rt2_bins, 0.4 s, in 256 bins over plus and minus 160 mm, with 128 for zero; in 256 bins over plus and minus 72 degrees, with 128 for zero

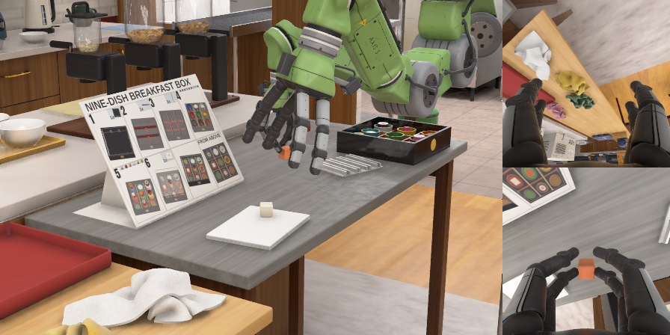R 476 -123 122, 1 1 -100, -58 -81 -1, 20, tips 18 -18 146, 18 18 147, -18 20 147, -18 -20 147. L 254 633 322, 27 26 -93, -69 72 0, 126, tips 18 74 147, 18 -74 147, -18 -74 147, -18 74 147. Base. Camera -78 1765 642, 30 -91 -28, -95 -32 0

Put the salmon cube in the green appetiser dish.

0 112 41 128 128 128 102 215 128 128 128 128 128 128 128 127 128 128 129 127 128 128 128 128 128 128 0 128 128 128 128 128 128 128 128 128 128 128 128 128 128 128
